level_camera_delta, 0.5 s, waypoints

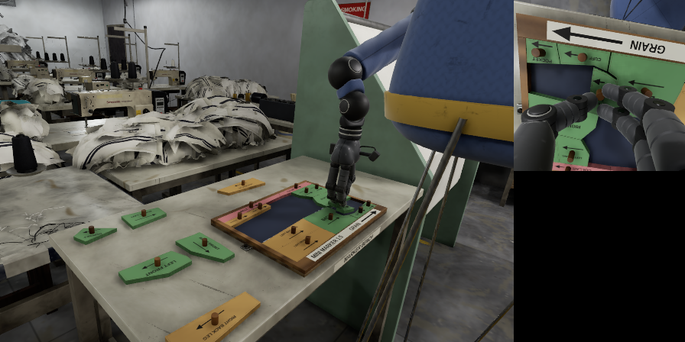R 263 368 850, 0 100 0, -60 0 -80, 1, tips 0 -14 176, 15 13 179, -15 7 177. Base. Camera 427, 2 33 94, 100 -5 0

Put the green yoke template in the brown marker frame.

R500503499499500498499t500503499i500496499m500500500
